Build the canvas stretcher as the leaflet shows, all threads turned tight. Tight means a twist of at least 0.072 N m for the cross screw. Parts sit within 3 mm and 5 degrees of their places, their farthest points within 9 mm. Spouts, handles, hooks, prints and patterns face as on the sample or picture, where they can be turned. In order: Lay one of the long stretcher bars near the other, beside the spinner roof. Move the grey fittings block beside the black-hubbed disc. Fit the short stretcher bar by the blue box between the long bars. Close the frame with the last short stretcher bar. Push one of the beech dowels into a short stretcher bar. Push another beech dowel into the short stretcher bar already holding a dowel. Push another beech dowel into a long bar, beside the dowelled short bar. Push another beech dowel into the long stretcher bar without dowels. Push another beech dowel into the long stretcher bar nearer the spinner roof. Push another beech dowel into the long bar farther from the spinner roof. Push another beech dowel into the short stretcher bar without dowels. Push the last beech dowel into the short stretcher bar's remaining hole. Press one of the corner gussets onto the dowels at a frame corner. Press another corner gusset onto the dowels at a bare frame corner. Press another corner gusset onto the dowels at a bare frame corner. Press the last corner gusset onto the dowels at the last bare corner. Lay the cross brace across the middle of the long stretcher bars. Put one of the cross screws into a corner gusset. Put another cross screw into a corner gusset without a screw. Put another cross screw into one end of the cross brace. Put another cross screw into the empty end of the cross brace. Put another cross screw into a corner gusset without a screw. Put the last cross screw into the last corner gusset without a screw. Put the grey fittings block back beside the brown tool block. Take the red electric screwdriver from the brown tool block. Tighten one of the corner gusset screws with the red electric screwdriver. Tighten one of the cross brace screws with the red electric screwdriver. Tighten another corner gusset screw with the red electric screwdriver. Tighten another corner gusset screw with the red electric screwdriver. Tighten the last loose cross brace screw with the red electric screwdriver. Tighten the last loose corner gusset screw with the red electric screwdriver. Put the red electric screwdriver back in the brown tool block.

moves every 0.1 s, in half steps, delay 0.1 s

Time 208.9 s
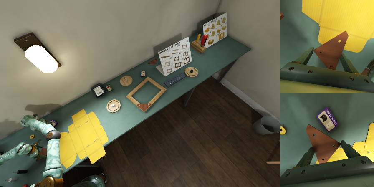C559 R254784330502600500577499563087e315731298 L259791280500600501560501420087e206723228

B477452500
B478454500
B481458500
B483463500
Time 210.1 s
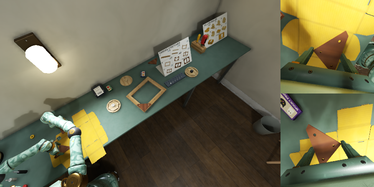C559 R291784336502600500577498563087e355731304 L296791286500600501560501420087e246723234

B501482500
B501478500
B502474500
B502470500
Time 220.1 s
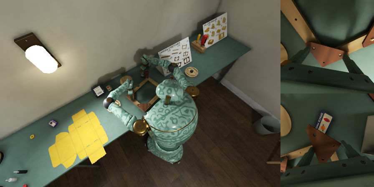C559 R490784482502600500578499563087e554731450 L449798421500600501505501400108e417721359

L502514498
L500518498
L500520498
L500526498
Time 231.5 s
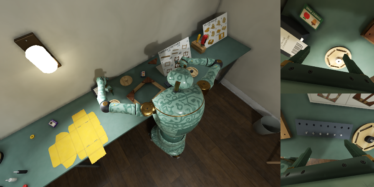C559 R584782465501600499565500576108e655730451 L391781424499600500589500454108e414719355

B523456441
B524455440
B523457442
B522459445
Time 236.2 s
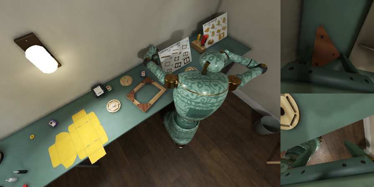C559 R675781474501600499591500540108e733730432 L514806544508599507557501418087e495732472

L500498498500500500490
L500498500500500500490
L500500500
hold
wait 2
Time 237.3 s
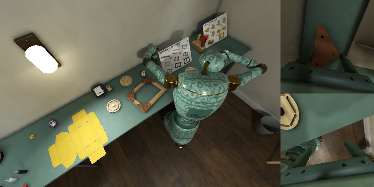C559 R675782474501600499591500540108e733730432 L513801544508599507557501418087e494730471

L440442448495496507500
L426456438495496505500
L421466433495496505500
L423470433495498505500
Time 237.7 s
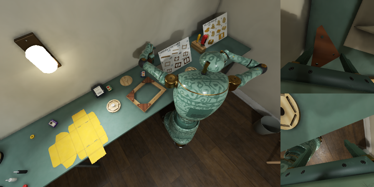C559 R675781474501600499591500540108e733730432 L500790533503600505559502419087e485723462

L430476439495498505500
L442480450
L459486465496498503500
L476492478
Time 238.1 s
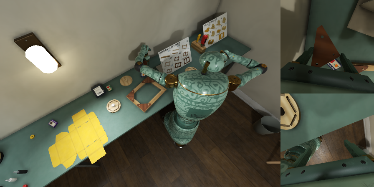C559 R675781474501600499591500540108e733730431 L487785522501600502560501420087e476722450

L490496490
hold
hold
hold
B500499502
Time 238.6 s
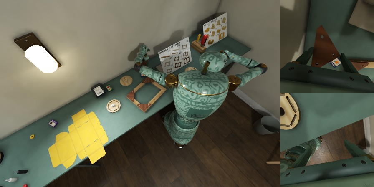C559 R675781474501600499591500540108e733730432 L485784520500600501561501420087e474721448

B498497509
B496494519
B495490530
B493487540
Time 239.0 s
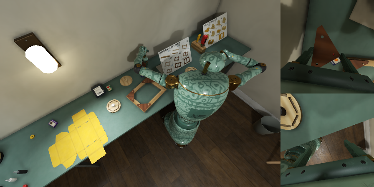C559 R673781476501600499590500544108e733730434 L481784515500600501563501423087e474721444

B491483549
B490481557
B489478565
B489476571
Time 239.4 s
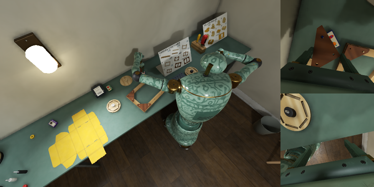C559 R665781481501600499582500557108e730730448 L469784491500600501574501433087e472721422

B488474577
B487473580
B486472583
B486472584
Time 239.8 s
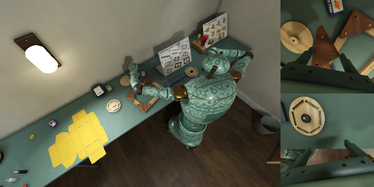C559 R650782488501600499568500574108e722730469 L458785453500600501587501451087e476721388

B487472583
B487472582
B487473578
B487475575
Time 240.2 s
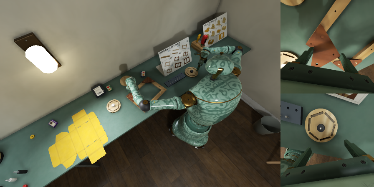C559 R634782490501600499548500588108e708730489 L455784411499600501596501474087e488722351

B489477569
L500500500498500500500 B490479562
B491482553
L500498500 B492485545
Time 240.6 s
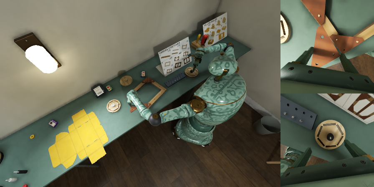C559 R621782490502600500530500595108e693730503 L461785377499600500600501493087e506721324

B493488536
B495491527
B497495516
hold
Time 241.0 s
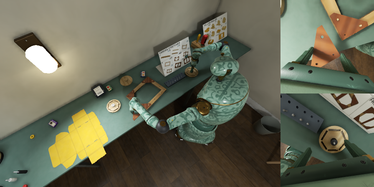C559 R614781488501600500521500598108e683730510 L466784360499600500600501503087e517721311

hold
hold
hold
L513500516
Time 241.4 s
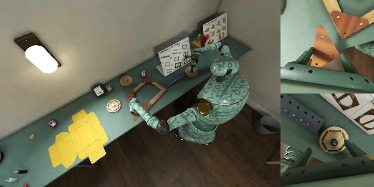C559 R614781488502600500520500598108e682730510 L466784360499600500600501503087e518721310

L525504536502500500500
L541508560
L552510576504500499500
L558510585
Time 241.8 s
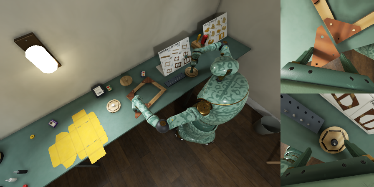C559 R614781488502600500520500598108e682730510 L472786369499600501600501503087e518722311

L559510589504502499500
L561510589504502499500
L561510589506500501500
L561512589
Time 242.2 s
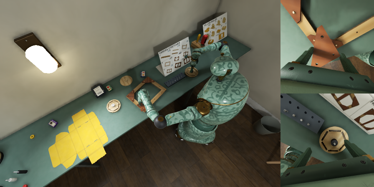C559 R614781488502600500520500598108e682730510 L485788388499600503600501502087e515722319

L559512589506500499500e486500557
L559512589
L558510587504500499500
L560510587504502501500
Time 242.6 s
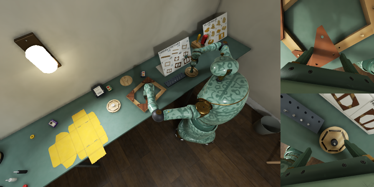C559 R614781488502600500520500598108e682730510 L497791406499600506600501502087e512723331

L560510587506502501500
L559510589
L558512587504500499500
L553510578504500499500
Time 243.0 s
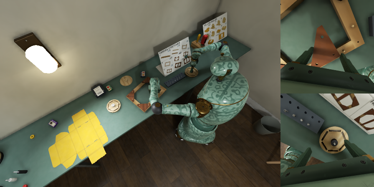C559 R614781488502600500520500598108e682730510 L510794425499600509600501502087e511725346

L541510560504500499500
L525514536
L511516516
hold
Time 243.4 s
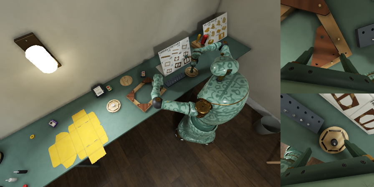C559 R614781488501600500520500598108e682730510 L517796436500599511600500502087e513727359

L500502498
hold
hold
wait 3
L520500500
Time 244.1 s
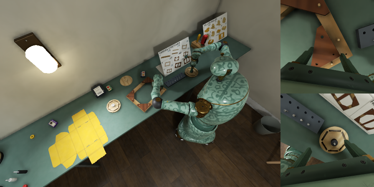C559 R614782488501600500520500598108e682730510 L517797436500599511600500502087e513728359

L543500502
L560500503
L562500503500498500500
L545504500
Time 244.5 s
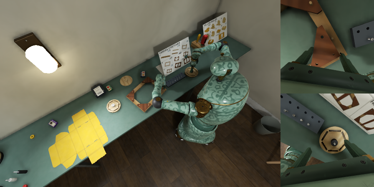C559 R614781488501600500520500598108e682730510 L524798436499599511600501502087e513728360

L524510500
L508512501
L502510500
hold
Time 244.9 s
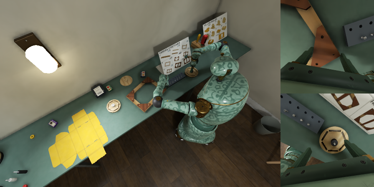C559 R614781488501600500520500598108e682730510 L531799437499599511600500503087e513730362

L500504498
hold
hold
L500502498500500500521
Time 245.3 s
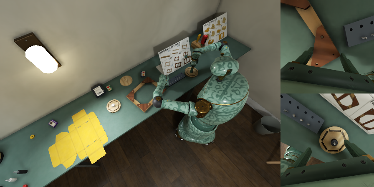C559 R614782488501600500520500598108e682730510 L531800437499599511600501503087e513730362

hold
hold
hold
hold
hold
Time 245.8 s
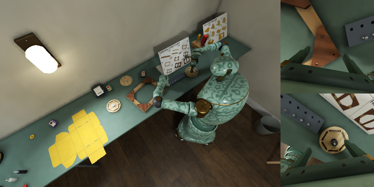C559 R614781488501600500520500598108e682730510 L531800437499599511600501503108e513730362

L498488500500510500500
L496478501498522502500
L494482499497546505500
L494492499495568507500
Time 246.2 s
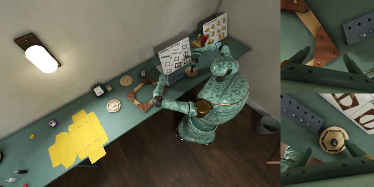C559 R614781488501600500520500598108e682730510 L530798437499599510600502492108e513729362

L489498498495580507500
L490500500495582505500
L490500500495582505500
L490500500495584505500
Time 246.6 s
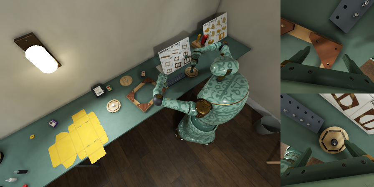C559 R614781488501600500520500598108e682730510 L528798437500600507579504439108e514725364

L487498498494584503500
L487500498494582503500
L490500500496574501500
L494500499496562501500
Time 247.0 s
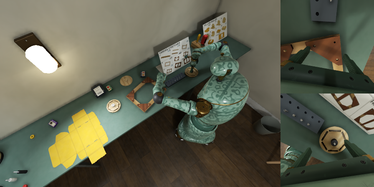C559 R614781488501600500520500598108e682730510 L525798437499600503531503405108e515722366

L496498499498544500500
L496500499498528500500
L498506498
L500514500500504500500
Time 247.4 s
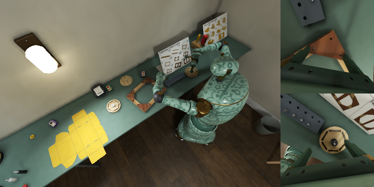C559 R614781488501600500520500598108e682730510 L524798437500600501503501400108e516720368

L502518498
L502518498
L501526496
L501532496
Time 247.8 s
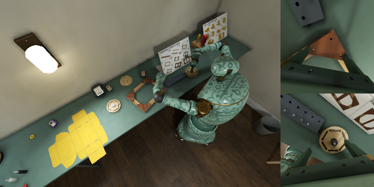C559 R614781488501600500520500598108e682730510 L524799437499600501502501400108e516721368

L501534496
L500530498
hold
hold
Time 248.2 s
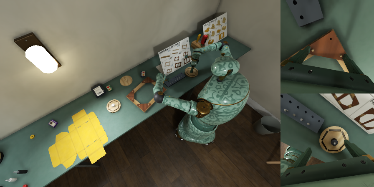C559 R615781488501600500520500598108e682730510 L524801436499600501502501400108e516722369

hold
hold
R500486512500516500500 L500514498
R502468524500534500500 L500500500
R507450537500554500500 L502490500
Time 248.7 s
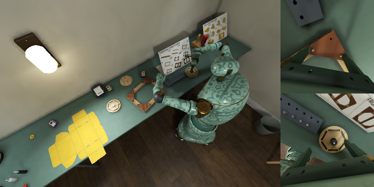C559 R615780489501600500528500596108e683730510 L524801436499600501502501400108e516722368

R510436545500568500500 L502480500
R513430550500574500500 L502466500
R512428553500578500500 L500458498
R512428553500580500500 L499460496
